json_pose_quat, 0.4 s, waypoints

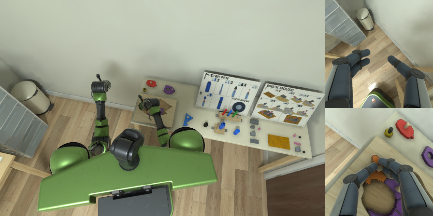R 653 -95 802, 67 -6 -74, 28 -90 33, 5, tips 0 -11 146, 12 8 146, -12 14 147. L 698 220 993, 41 49 -77, 49 -83 -27, 39, tips 0 29 145, 12 -27 146, -12 -27 146. Base. Camera -128 -58 2176, 45 -11 -88, -16 -99 4
{"right": {"position": [0.653, -0.095, 0.802], "rotation": [0.108, 0.913, 0.196, 0.342], "gripper": 0.005, "thumb": [0.000, -0.011, 0.146], "index": [0.012, 0.008, 0.146], "middle": [-0.012, 0.014, 0.147]}, "left": {"position": [0.698, 0.220, 0.993], "rotation": [0.209, -0.917, -0.204, -0.271], "gripper": 0.039, "thumb": [0.000, 0.029, 0.145], "index": [0.012, -0.027, 0.146], "middle": [-0.012, -0.027, 0.146]}, "base": [0.000, 0.000, 0.000]}

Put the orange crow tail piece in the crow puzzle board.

{"right": {"position": [0.653, -0.095, 0.797], "gripper": 0.002, "thumb": [0.000, -0.009, 0.145], "middle": [-0.012, 0.012, 0.146]}, "left": {"position": [0.697, 0.220, 0.993], "rotation": [0.210, -0.917, -0.204, -0.272]}}
